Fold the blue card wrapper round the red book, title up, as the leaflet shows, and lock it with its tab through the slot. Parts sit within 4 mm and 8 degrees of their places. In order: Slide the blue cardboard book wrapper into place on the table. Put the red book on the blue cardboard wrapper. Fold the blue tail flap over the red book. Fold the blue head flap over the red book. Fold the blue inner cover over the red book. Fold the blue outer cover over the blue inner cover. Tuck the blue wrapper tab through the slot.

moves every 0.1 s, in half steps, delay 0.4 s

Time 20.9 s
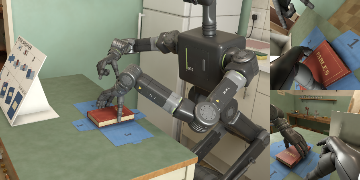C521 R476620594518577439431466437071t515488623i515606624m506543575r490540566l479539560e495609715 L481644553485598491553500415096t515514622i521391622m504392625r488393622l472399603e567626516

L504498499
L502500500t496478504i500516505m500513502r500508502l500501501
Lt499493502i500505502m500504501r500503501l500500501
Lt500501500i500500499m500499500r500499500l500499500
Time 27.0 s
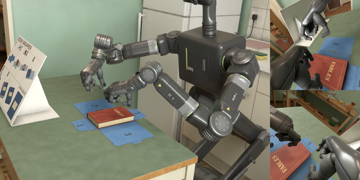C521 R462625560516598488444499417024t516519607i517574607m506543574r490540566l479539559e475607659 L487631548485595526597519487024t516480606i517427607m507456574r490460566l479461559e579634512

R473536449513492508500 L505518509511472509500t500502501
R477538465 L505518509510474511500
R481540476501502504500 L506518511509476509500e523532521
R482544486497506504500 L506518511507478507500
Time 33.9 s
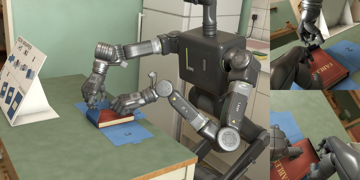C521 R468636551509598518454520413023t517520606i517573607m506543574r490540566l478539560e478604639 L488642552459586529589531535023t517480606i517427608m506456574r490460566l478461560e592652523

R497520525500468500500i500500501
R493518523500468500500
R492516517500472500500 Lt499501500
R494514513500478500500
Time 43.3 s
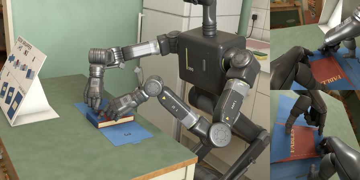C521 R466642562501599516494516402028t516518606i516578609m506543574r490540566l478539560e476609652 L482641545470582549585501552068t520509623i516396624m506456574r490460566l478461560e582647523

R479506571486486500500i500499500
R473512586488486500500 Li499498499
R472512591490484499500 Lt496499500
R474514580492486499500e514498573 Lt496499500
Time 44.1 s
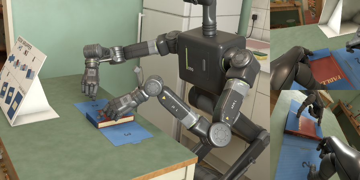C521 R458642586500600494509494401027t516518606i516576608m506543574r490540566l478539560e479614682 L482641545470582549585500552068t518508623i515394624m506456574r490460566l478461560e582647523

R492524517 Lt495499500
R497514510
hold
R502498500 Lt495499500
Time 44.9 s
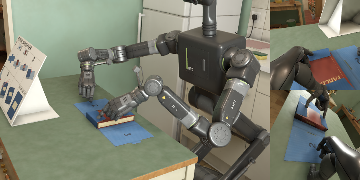C521 R454649595501600493515492401027t516518606i516576608m506543574r490540566l478539560e482616689 L482641545470582549585500552068t517508623i515394624m506456574r490460566l478461560e582647523

Li499499499
hold
hold
hold
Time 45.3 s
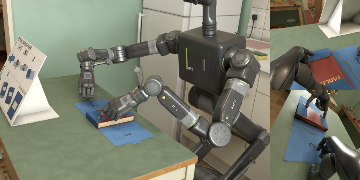C521 R454649595501600493515493401027t516518606i516576608m506543574r490540566l478539560e482616689 L482641545470582549585500552068t517508623i515394624m506456574r490460566l478461560e582647523

Li500496498
Lt494499499
Li500495498
hold
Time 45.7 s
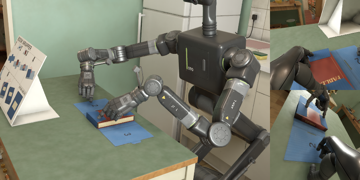C521 R454649595501600493515493401027t516518606i516576608m506543574r490540566l478539560e482616689 L482641545470582549585500552067t516508623i515397624m506456574r490460566l478461560e582647523

Lt494499500i500495498
hold
Li500496498
hold
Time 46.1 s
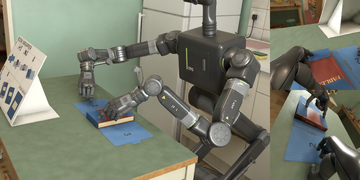C521 R454649595501600493515493401027t516518606i516576608m506543574r490540566l478539560e482616689 L482641546470582549585500552068t516509622i515395624m506456574r490460566l478461560e582647523

hold
Li500496498
hold
hold
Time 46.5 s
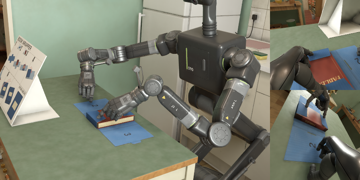C521 R454649595501600493515493401027t516518606i516576608m506543574r490540566l478539560e482616689 L482641546470582549585500552068t516508623i515395624m506456574r490460566l478461560e582647523

Li500495498
Li500495497
hold
Lt494499500i499496498
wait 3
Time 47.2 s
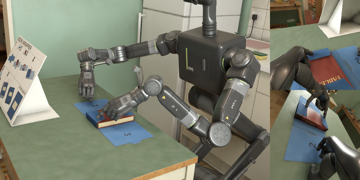C521 R454649595501600493515493401027t516518606i516576608m506543574r490540566l478539560e482616689 L482641546470582549585500552069t516508623i516393623m506456574r490460566l478461560e582647523

Li499497498
R504498497 Li499497498
R504504497502498500500
R503510496
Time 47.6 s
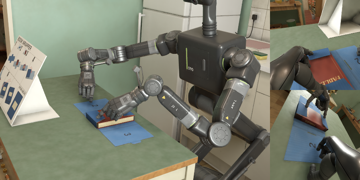C521 R454649595501600493515493401027t516518606i516576608m506543574r490540566l478539560e482616689 L482641546470582549585500552069t515508623i515392623m506456574r490460566l478461560e582647523

R503512496504500501500
R503510496
R507504493
R509502489
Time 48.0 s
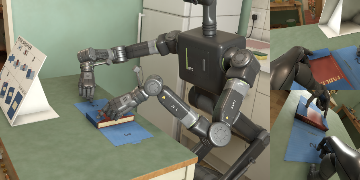C521 R454650595502600494516493402027t516518606i516576608m506543574r490540566l478539560e482616688 L482641546470582549585500552069t515508623i515392623m506456574r490460566l478461560e582647523

R510502487
R509500489
R507498493t501500500
R507492493496498499500
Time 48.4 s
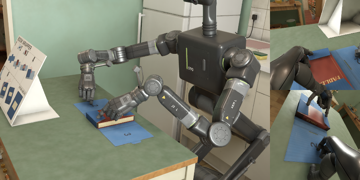C521 R455651594501600495515495401027t516518606i516576608m506543574r490540566l478539560e482617688 L482641546470582549585500552069t515508623i515393623m506456574r490460566l478461560e582647523

R505482495494498499500
R505468495490500497500 Lt496499500
R507456495484500498500
R509448491479500497500t501502499
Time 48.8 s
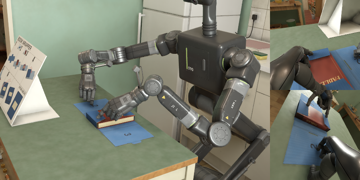C521 R455651593501600495516495401029t515516607i516576608m506543574r490540566l478539560e481617687 L482641545470582549585500552069t515509623i515393623m506456574r490460566l478461560e582647523

R510446487479500497500t502502499 Li500497498
R512444484481500496500
R515446480484500498500t502502499 Lt498499500i501497498
R515454480488500498500t501502499
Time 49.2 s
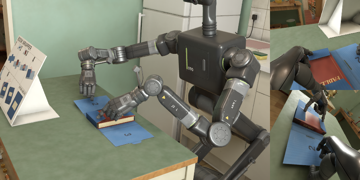C521 R456644592502599485516485402029t516516607i516576608m506543574r490540566l478539560e482616689 L482641545470582549585500552069t514509623i515393623m506456574r490460566l478461560e582647523

R510472487492500497500t501502499
R504494499494498497500
R494520515494498499500e509504519 Lt498499500i500496498
R487540526496496501500
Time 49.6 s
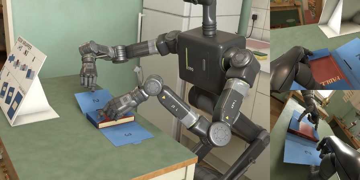C521 R457634589504597475516475405027t516517606i516576608m506543574r490540566l478539560e482616689 L482641545470582549585500552069t514509623i515393623m506456574r490460566l478461560e582647523

R487550526498496500500
R492554517t500499501 Lt499499500
R499550506498496500500t499498501
R505542495496496501500
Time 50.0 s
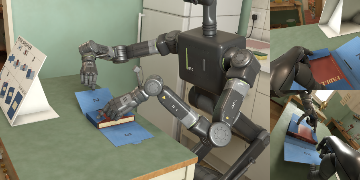C521 R456637591505596472517471406026t517519606i516576608m506543574r490540566l478539560e483616692 L482641545470582549585500552069t515509623i516393623m506456574r490460566l478461560e582647523

R512522486496494501500
R514506482498494498500
R515492480498494498500 Li499496498
R514484482496494499500
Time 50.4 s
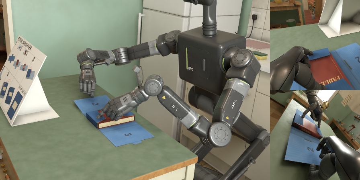C521 R456647593506595470520470407027t516517607i516576608m506543574r490540566l478539560e485620693 L482641545470582549586500552070t515509623i516392623m506456574r490460566l478461560e582647523

R512470486496494501500
R509462491496496501500 Li499497498
R505472495 Lt499499500
hold
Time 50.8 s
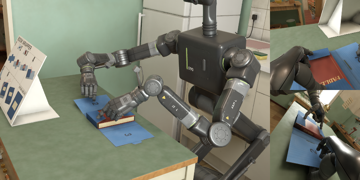C521 R458647589509595469523467408028t516517607i516576608m506543574r490540566l478539560e485622690 L482641545470582549586500552070t515509623i515392623m506456574r490460566l478461560e582647523

hold
R502498500 Lt500499501
hold
hold
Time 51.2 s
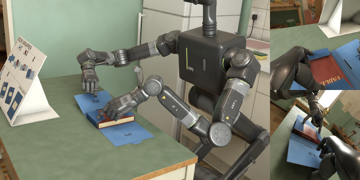C521 R459642588509594467525466409028t516517607i516576608m506543574r490540566l478539560e484621689 L482641545470582549586500552070t515509623i515392623m506456574r490460566l478461560e582647523

hold
R504498497 Lt499499500
hold
hold
hold
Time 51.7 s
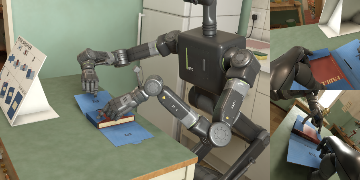C521 R459642588509594467525466409028t516517607i516576608m506543574r490540566l478539560e484621689 L482641545470582549586500552070t516509623i515393623m506456574r490460566l478461560e582647523

hold
Lt499499500
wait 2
R506482497500498500500t501506500i501495500 Li500496498
R509466493498496500500
R514446486498494500500i501495500
R519438479498494500500i500495500 Lt499498500
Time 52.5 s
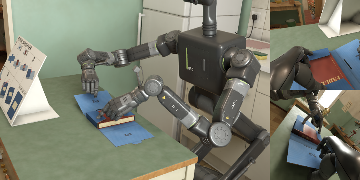C521 R459642588509594467525466409028t516517607i516576608m506543574r490540566l478539560e484621689 L482641545470582549586500552069t516509623i515393623m506456574r490460566l478461560e582647523

R526434466502496500500i500495500
R530438456508496503500i500495500e476466457 Lt499499500
R535446449515498504500t499496499i500495500
R537454445517498506500i500495500
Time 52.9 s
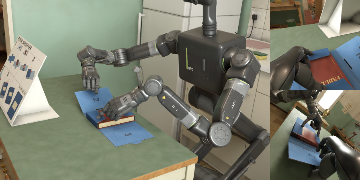C521 R461635586510594466527465410020t517522607i517571608m506543574r490540566l478539560e482619687 L482641545470582549586500552070t516509623i515393623m506456574r490460566l478461560e582647523

R540466440521498507500i501495500
R540474438523496509500t500499500i501495500
R537484445523498509500t500499500i501495500
R534492453519498508500i500495500
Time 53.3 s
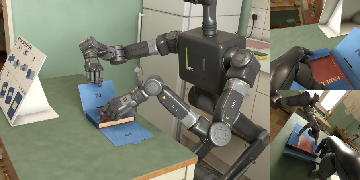C521 R466624578509596473530471409018t517521607i517565608m506543574r490540566l478539560e478612677 L482641545470582549586500552070t516509623i515392623m506456574r490460566l478461560e582647523

R529498460517500506500i500495500
R524502467515500506500i500495500
R520502471515500506500i501495499 Lt498498500
R517504478513500506500t500502500i500498499r500500499l501500499
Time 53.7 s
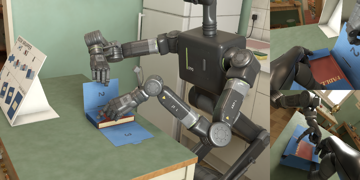C521 R473621567505599488532487406018t516518606i519559608m506543574r490540566l478539560e475606662 L482641545470582549586500552070t516509623i515392623m506456574r490460566l478461560e582647523

R514506482511500505500t500508499i501494496m500500498r500500498l501500498
R509508489508500503500t501515497i502489492m500500497r500500497l501500497 Li499497498
R505510491508500503500t502519494i503486489m500500497r500500497 Li499497498
R505512493508500503500t502514495i502490493m500500497r500500497l501500497 Li499497498
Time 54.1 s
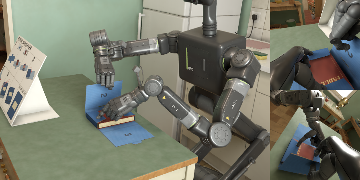C521 R477621560501600498533498406015t516518606i519553608m506543574r490540566l478539560e475602653 L482641545470582549586500552070t516509623i515392623m506456574r490460566l478461560e582647523

R505518493t503520491i502487494m500500497r500500497
R505524493504502501500i503486492m500500497r500500497l501500498
R505526493504502501500t503516490i504483488m500500497r500500497l500500498
R505528491504500501500i505482484m500500497l500500498
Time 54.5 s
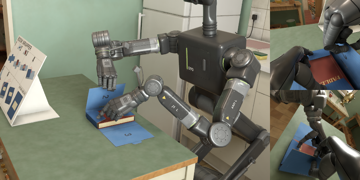C521 R479622558498600505533505406001t516528606i521545602m506545572r490540563l479539557e475601649 L482641545470582549586500552069t516509623i515393623m506456574r490460566l478461560e582647523

R503524494t503513490m500500497r500501497l500500498 Lt497499501
R501518496500500500500
R501510496i505481482m500500497l500501498 Lt497499500
hold
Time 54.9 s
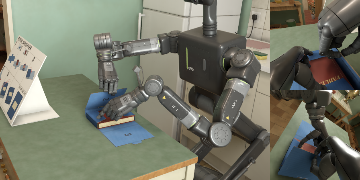C521 R480626557497600509533510406000t516533607i520548607m506545568r490540560l479539554e476602646 L482641545470582549586500552069t516509623i515393623m506456574r490460566l478461560e582647523

R500502498t502513491m500500497r499501499l500501499
hold
hold
Ri505480480r500501499l500501499
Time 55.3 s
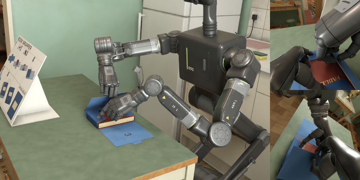C521 R480629556496599511533512406000t516533607i519549608m507545565r490541557l479540552e476602645 L482641545470582549586500552069t516509623i515393623m506456574r490460566l478461560e582647523

hold
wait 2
Li500496497
Rt502512492i505480479r500501500l500501500
hold
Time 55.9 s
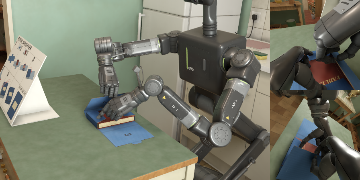C521 R480629556496599511533512406000t516533607i520549608m507545563r490542556l478541551e476602646 L482641545470582549586500552069t515509623i515393623m506456574r490460566l478461560e582647523

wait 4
Rt502512493i505479478
hold
R500498500496502499500t501506498i503488490
R498492502494504499500t500501500i500499500
R493482505492506497500t500499499i500501500e495496521
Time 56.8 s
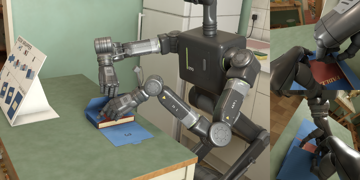C521 R480629557496599511533512406000t516533607i520549608m507545563r490543556l478542551e476602646 L482641545470582549586500552069t515509623i515392623m506456574r490460566l478461560e582647523

R489472512487508496500t500498499i500501500
R484464518485510494500t500497499i500501500
R485460522483510494500t500497500i500502500
R481456527479512495500t500493501i499512500m500499504r500498503l501498503
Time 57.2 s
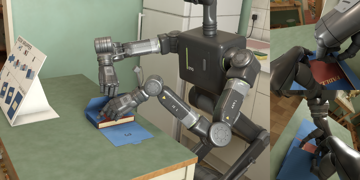C521 R480628557496599510532510406000t516533608i519550609m507545563r490543556l478542551e476602647 L482641545470582549586500552070t516509623i515392623m506456574r490460566l478461560e582647523

R478448533475514493500t500489500i498518500m500499506r500497504l500499503
R471450542473514494500t499487502i497521499m500500506r500498506l500499503
R468458547471514494500t498485509i497519501m500500506r500500504l501497504
R467474555469514494500i498513502m500500506r500500503l501498505
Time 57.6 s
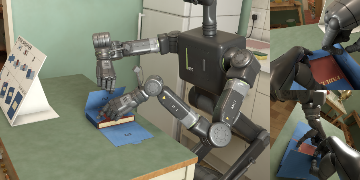C521 R477622559500600500526500404004t516529607i519552609m507545563r490543556l478542551e474602655 L482641545470582549585500552070t516509623i515392623m506456574r490460566l478461560e582647523

R464484565467516494500t498496503r500500502
R465494573467516496500t499500498r500500502l500501503
R466500575467514496500t501502496r500500502e533528611 Li499497498
R468514577465512497500t502502495r500500502
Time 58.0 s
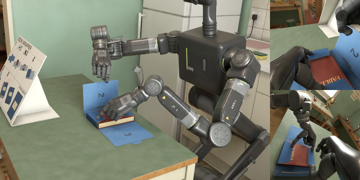C521 R472613567503598481517481403032t515513613i516576609m507544571r490541562l478539556e475605669 L482641545470582549585500552070t516509623i515392623m506456574r490460566l478461560e582647523

R470532579465512497500
R477554568467512498500
R484566547472512500500
R493578525474512501500
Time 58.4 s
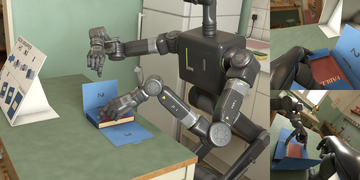C521 R465612580503591459506459409036t514512612i516581610m507544574r490541565l478539559e481611691 L482641545470582549586500552070t515509623i515392623m506456574r490460566l478461560e582647523

R501584508478510501500 Li500497498
R509580491484508500500e532546510
R519566473492506499500e515536492 Lt498499500
R527550460498504500500
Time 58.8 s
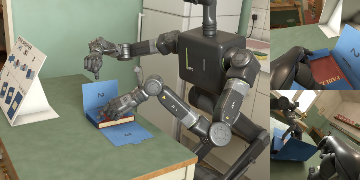C521 R460622591499580440499440420034t515513609i516581610m507544574r490540566l478539560e493619707 L482641545470582549586500552070t515509623i515392623m506456574r490460566l478461560e582647523

R532536453
R525522462
R515508478500502500500 Li500496498
hold
